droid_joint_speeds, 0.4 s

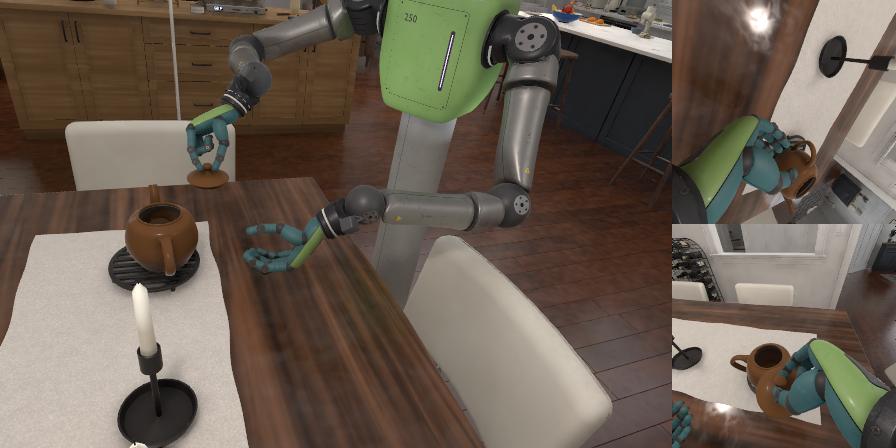R joints 50 49 -61 111 22 -68 113, 609 -185 205, 37 46 -80, 78 -63 0, 7, tips 15 31 124, 16 60 125, 6 45 63, -10 43 56, -22 42 51. L joints 31 19 -39 84 42 -41 147, 666 16 140, 57 -82 3, -29 -17 94, 33, tips 15 -23 124, 21 -71 125, 4 -71 125, -13 -71 121, -27 -73 109. Camera 1132 518 640, -69 -48 -54, -62 77 12

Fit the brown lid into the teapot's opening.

[0.05, -0.08, 0.02, -0.18, 0.03, 0.02, -0.06, 1.00, 0.000, 0.000, 0.000, 0.000, 0.000, 0.000, 0.000, 0.000, 0.000, 0.000, 0.000, 0.000, 0.000, 0.000, 0.000, 0.00, 0.00, 0.00, 0.00, 0.00, 0.00, 0.00, 0.66, 0.000, 0.000, 0.000, 0.000, 0.000, 0.000, 0.000, 0.000, 0.000, 0.000, 0.000, 0.000, 0.000, 0.000, 0.000]
